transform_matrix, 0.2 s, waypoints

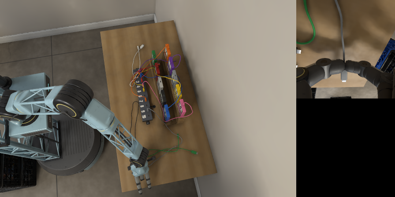R 608 -425 31, -10 -21 -97, 17 -97 19, 0, tips 0 -14 158, 30 107 171, 0 7 160, -30 115 165. Base. Camera 659 -485 1420, 7 34 -94, 98 -20 0
matrix: 0.980 0.174 -0.102 0.608 0.150 -0.967 -0.207 -0.425 -0.134 0.187 -0.973 0.031; gripper: 0.000; thumb: 0.000 -0.014 0.158; index: 0.030 0.107 0.171; middle: 0.000 0.007 0.160; ring: -0.030 0.115 0.165
base: 0.000 0.000 0.000

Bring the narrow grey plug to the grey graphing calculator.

matrix: 0.980 0.174 -0.102 0.624 0.150 -0.967 -0.207 -0.429 -0.134 0.187 -0.973 0.055; thumb: 0.000 -0.011 0.156; index: 0.030 0.110 0.169; middle: 0.000 0.003 0.157; ring: -0.030 0.120 0.161
